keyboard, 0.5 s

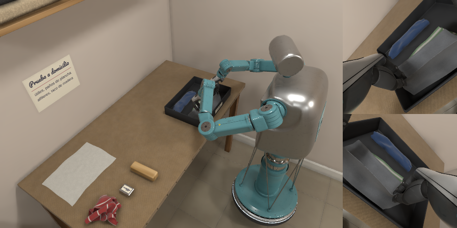R 247 1099 1395, 22 96 -15, -81 27 53, 0, tips 14 38 126, 21 51 126, 3 49 125. L 127 1095 1222, 22 96 -15, 81 -27 -53, 0, tips 15 -42 125, 23 -51 126, 4 -50 125. Base. Camera 2006, -4 68 74, 100 6 0

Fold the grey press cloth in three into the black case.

R> a26 f23 w17 k4 l7 L> a28 f24 w18 k4 l7
